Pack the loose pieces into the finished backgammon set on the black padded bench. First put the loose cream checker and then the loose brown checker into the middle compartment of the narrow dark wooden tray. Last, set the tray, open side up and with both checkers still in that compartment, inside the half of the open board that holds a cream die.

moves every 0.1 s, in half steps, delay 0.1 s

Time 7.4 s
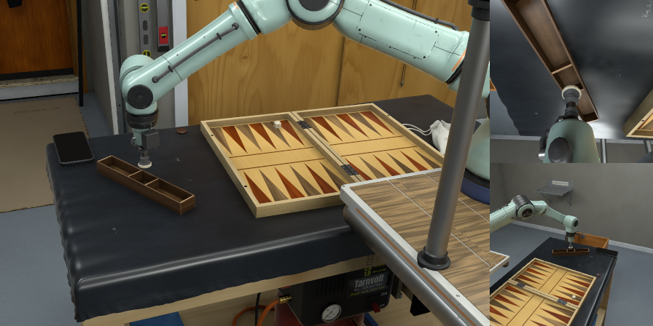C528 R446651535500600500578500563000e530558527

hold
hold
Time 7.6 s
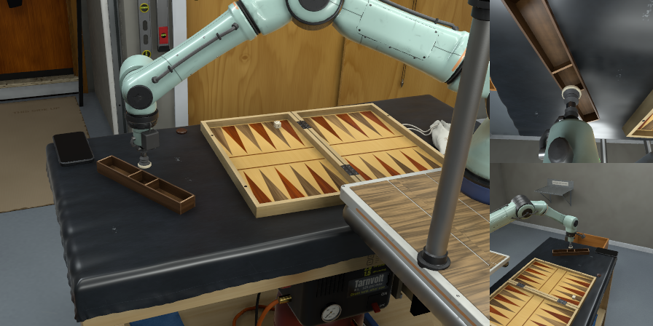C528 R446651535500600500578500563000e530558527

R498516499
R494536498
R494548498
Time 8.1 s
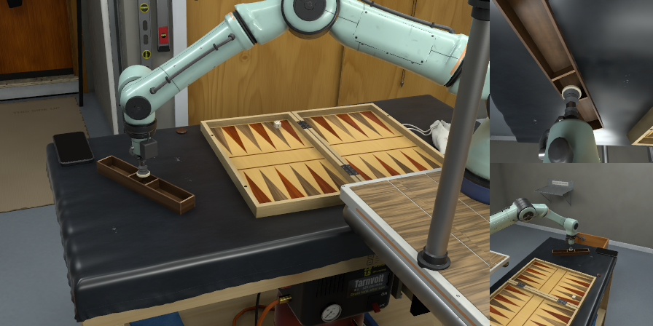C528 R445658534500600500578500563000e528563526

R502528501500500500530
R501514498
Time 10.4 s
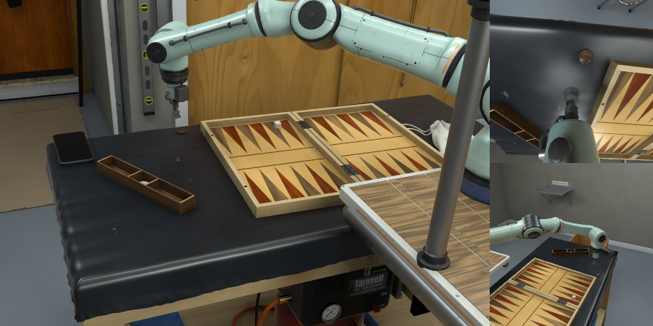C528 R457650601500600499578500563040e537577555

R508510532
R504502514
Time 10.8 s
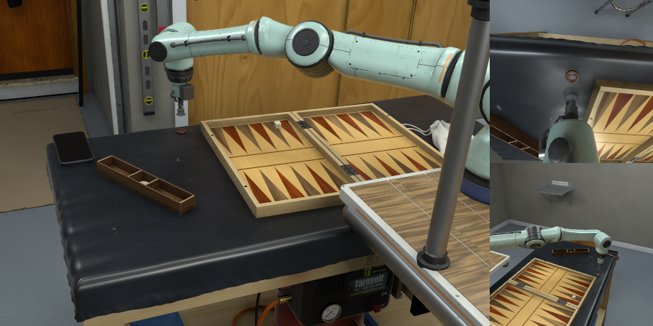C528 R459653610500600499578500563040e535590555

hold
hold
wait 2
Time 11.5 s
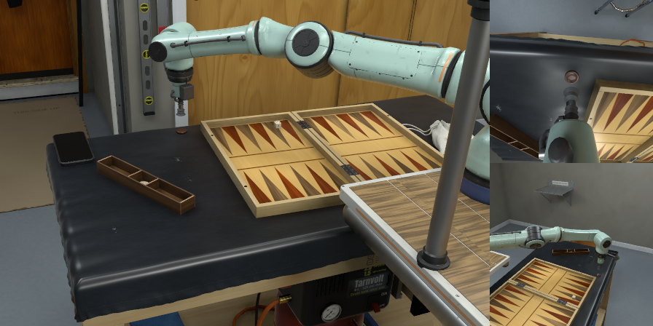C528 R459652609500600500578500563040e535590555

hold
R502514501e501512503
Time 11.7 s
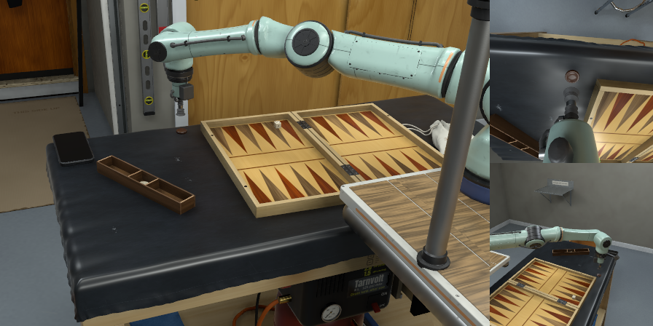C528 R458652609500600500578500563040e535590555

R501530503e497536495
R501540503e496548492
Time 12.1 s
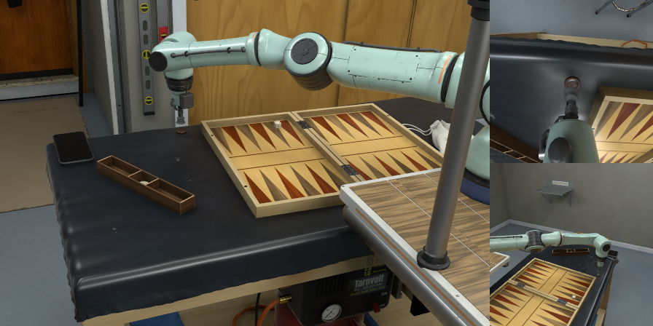C528 R458660610500600500578500563040e535596554

R503530499500500500460e509524511
R501516498e508516509
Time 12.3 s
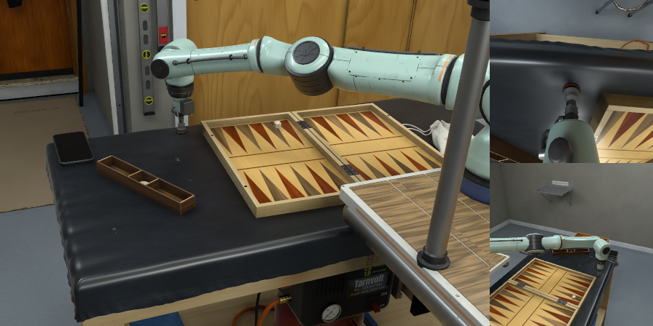C528 R459664610500600500578500563040e536599555

R500504500e506508508
hold
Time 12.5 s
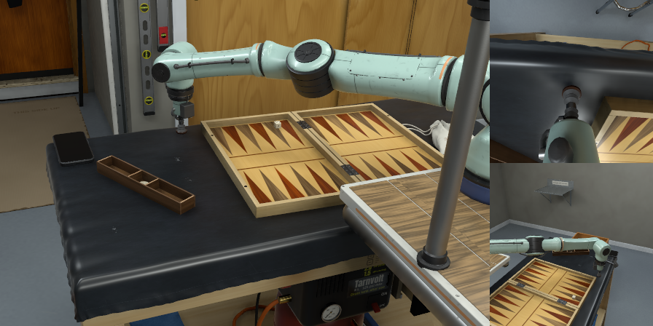C528 R459665610500600500578500563000e536601556

hold
R501494498e505490510
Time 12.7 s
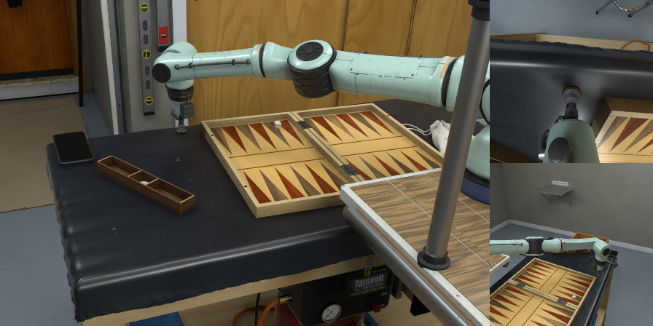C528 R459665610500600500578500563000e537601557

R501482498e512474521
R501458498
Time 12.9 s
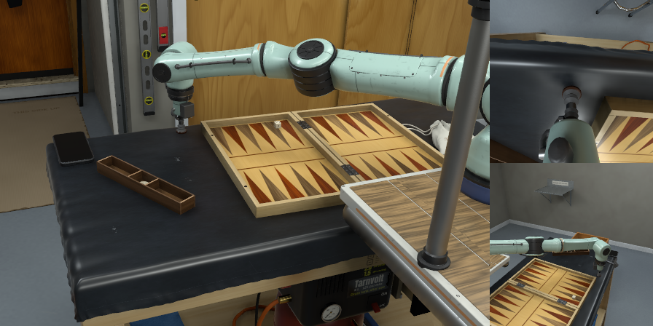C528 R459665610500600500578500563000e537601558

R500440494
R497440478
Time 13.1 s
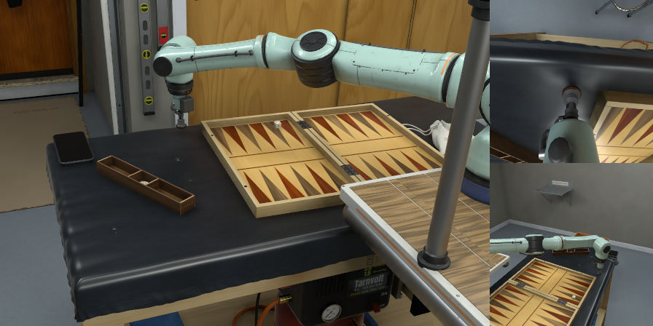C528 R458659610500600500578500563000e539597560

R495454463
R497472459
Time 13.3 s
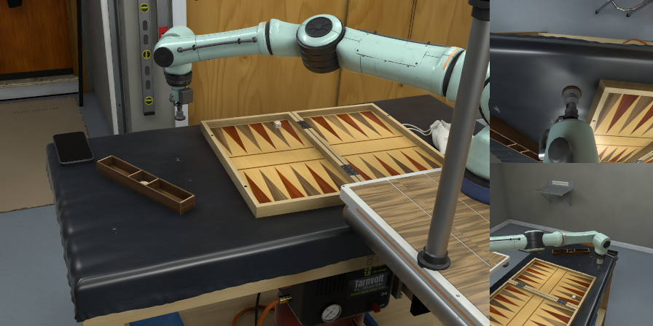C528 R458654607500600500578500563000e541589564

R498484468
R497492482
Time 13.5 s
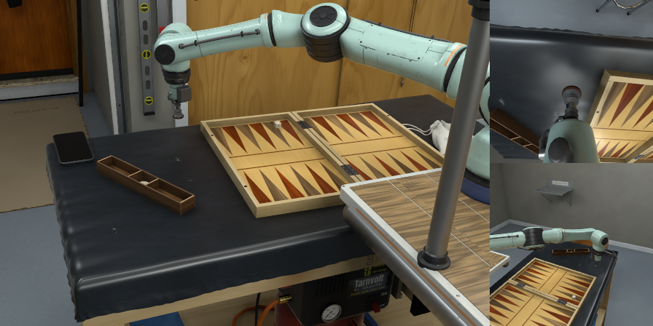C528 R457651603500600500578500563000e543584566

hold
R501498498
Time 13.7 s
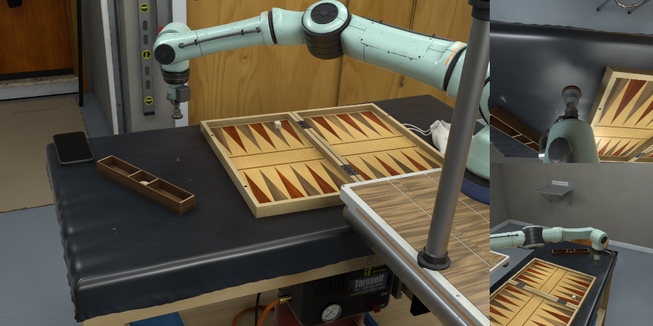C528 R457651601500600500578500563000e543582566

hold
R501498496
R498496487
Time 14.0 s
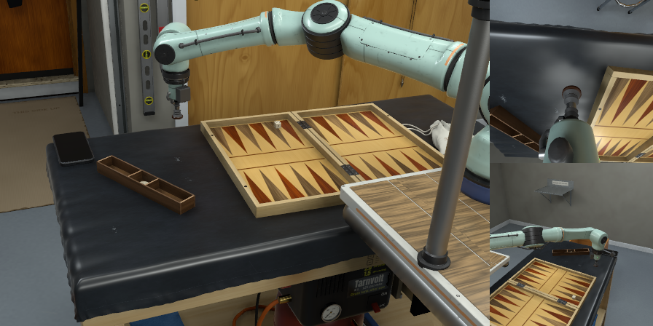C528 R457651601500600500578500563000e543582566

R497492472
R490488446
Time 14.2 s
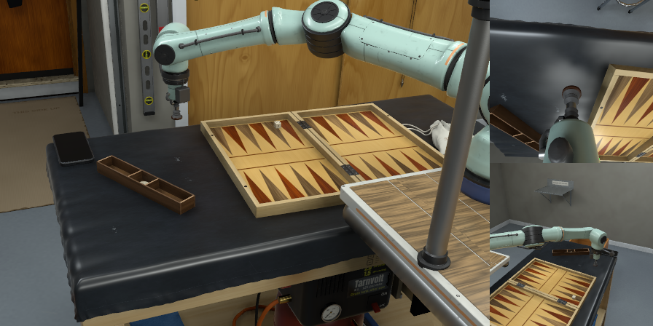C528 R457651599500600500578500563000e544581566

R487488422e505466497
R486486407e501466492
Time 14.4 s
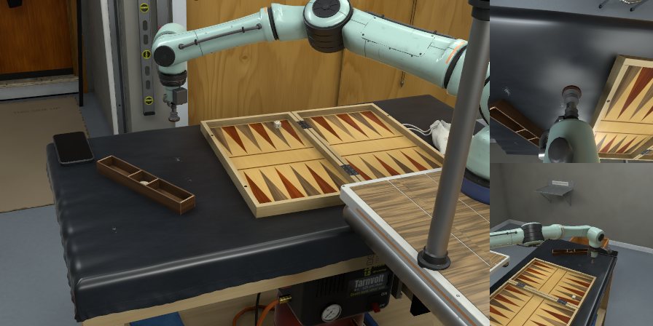C528 R455649592500600500578500563000e544578566

R485488403e495466484
R482488400e489470475
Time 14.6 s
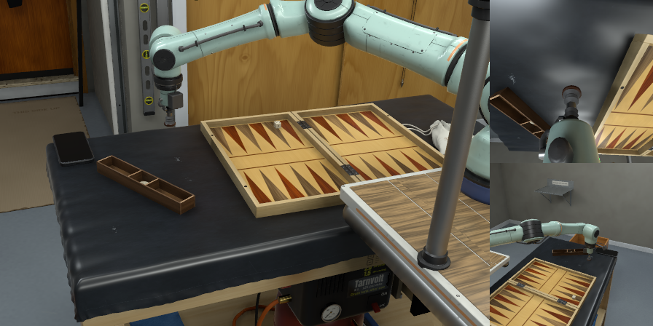C528 R454648582500600500578500563000e544574565

R483490398e486476472
R483494398e483482469
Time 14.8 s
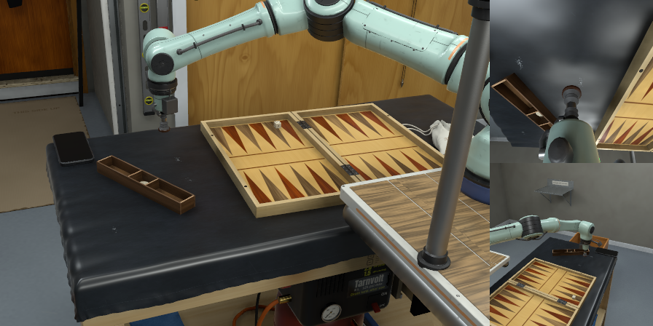C528 R452647571500600500578500563000e543571562

R482498400e480486464
R484500400e479490462
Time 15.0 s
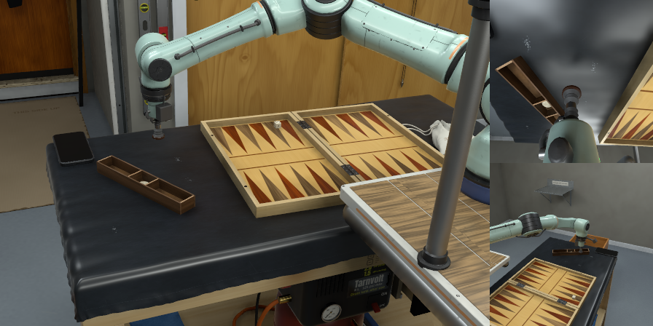C528 R450647560500600500578500563000e541569559

R484504400e479494462
R487510412e478502463
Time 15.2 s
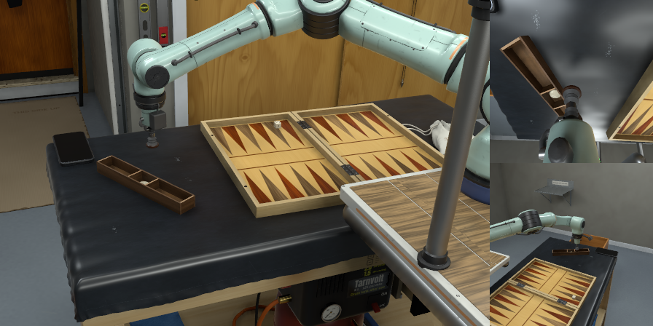C528 R448647549500600500578500563000e539568554

R488514427
R493512451
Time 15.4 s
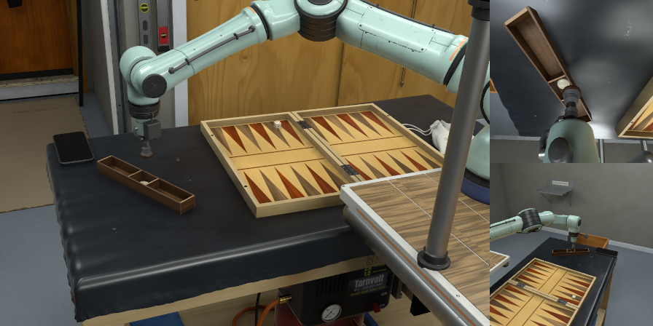C528 R446649540500600500578500563000e536568550

R497510472
R498504487
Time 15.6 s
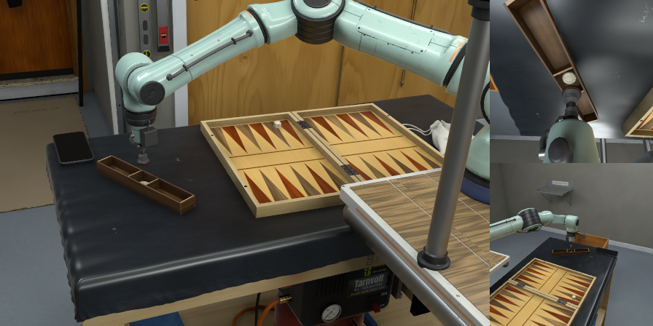C528 R445650535500600500578500563000e534568547

R499500496
hold
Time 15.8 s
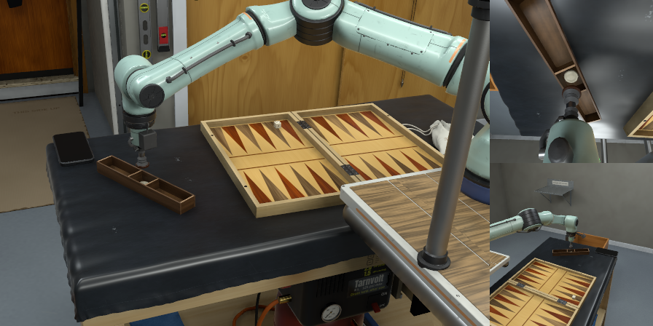C528 R445651534500600500578500563000e534569546

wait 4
R502498501
hold
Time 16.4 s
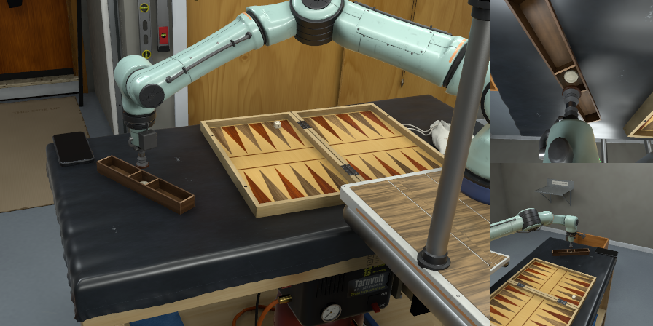C528 R445651534500600500578500563000e534569546

R502498501
hold
hold
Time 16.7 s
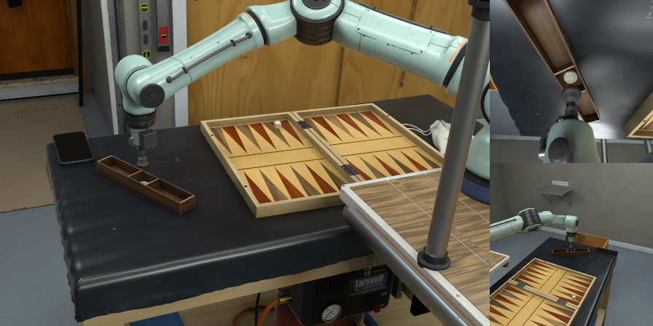C528 R445651535500600500578500563000e534569547

R501514498
R501532498
R501542498
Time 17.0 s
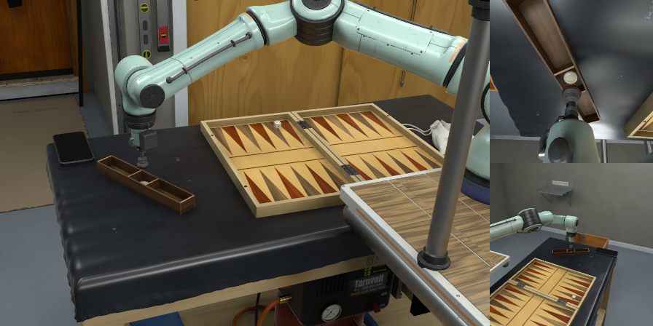C528 R445652535500600500578500563000e534570547

R500542500
R500536500
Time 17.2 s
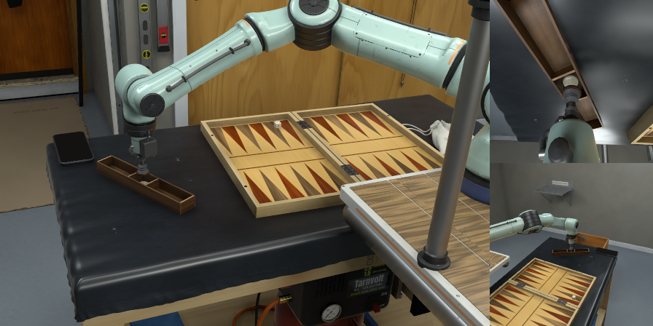C528 R445657535500600500578500563000e533572546

R501526498500500500530e499520504
R501514498
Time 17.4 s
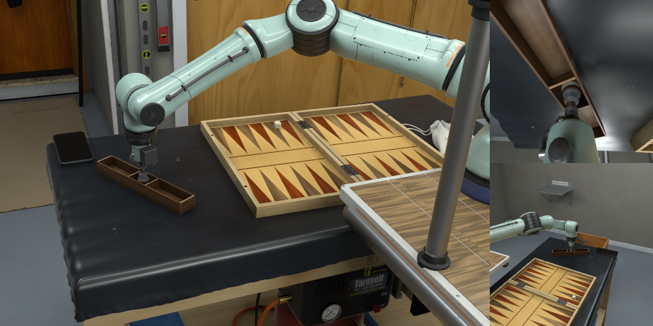C528 R445661535500600500578500563000e532575546

hold
hold
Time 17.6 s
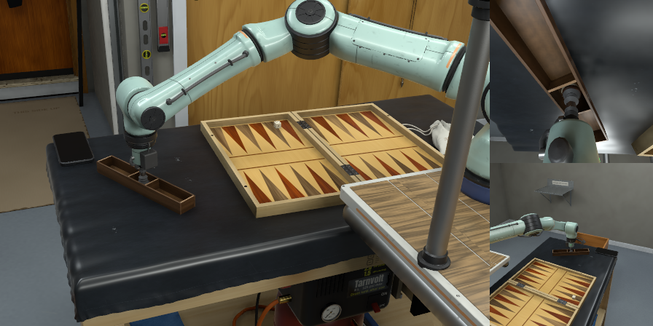C528 R445663535500600500578500563040e532576546

R503500499
hold
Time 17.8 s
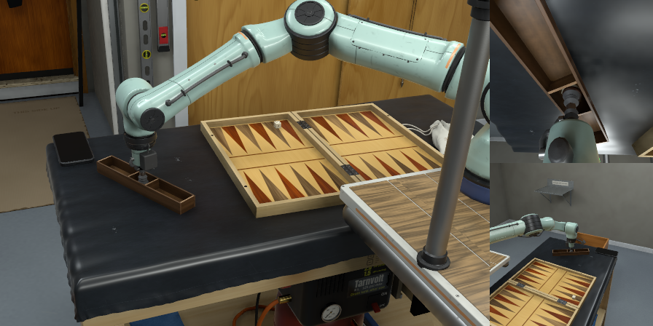C528 R445663535501600500578500563040e532577546

hold
R503486499
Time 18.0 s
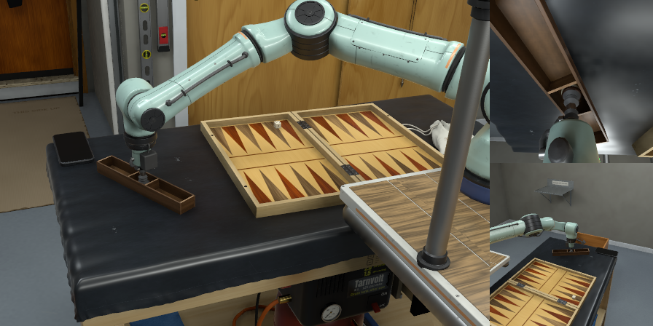C528 R445663535501600500578500563040e532576546

R500470500
R494450504
